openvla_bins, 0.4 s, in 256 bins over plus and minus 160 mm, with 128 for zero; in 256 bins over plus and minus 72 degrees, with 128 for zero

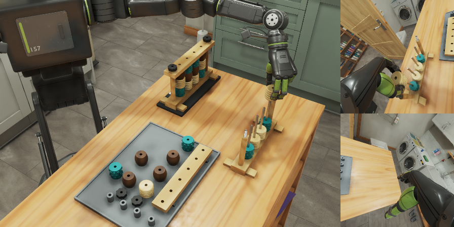R -427 52 857, 2 75 66, 34 62 -71, 96, tips 15 -12 123, 21 106 124, 4 106 125, -13 107 122, -28 104 102. L 330 -71 1199, -2 75 66, -21 -65 73, 35, tips 15 -20 124, 24 -69 126, 6 -71 125, -10 -43 56, -22 -42 51. Base. Camera 938, -2 -75 -66

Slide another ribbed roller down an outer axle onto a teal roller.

128 128 128 128 128 128 255 128 128 128 128 128 128 128 128 128 128 128 128 128 128 128 128 152 150 128 128 128 52 128 128 128 128 128 128 128 128 128 128 128 128 128 128 128 128 128 128
